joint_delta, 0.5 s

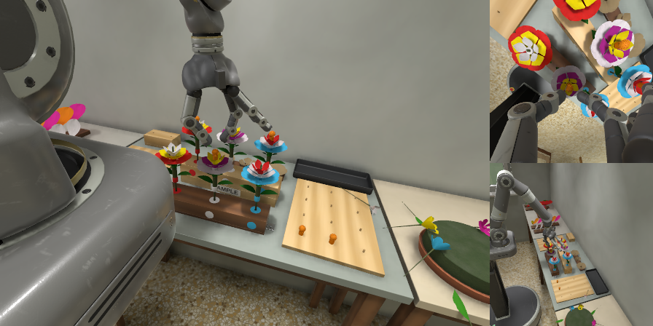R joints -2 12 -2 134 -17 35 46, 453 -19 236, 7 -7 -99, 67 -74 10, 19, tips 0 -22 176, 30 122 159, 0 21 178, -30 121 161. Torso joints 840. Base. Camera -23 -204 451, 85 19 -49, 27 -96 8

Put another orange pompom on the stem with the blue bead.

R504480500496497528482510t500495500i500502499m500504500r500504497 B500500500
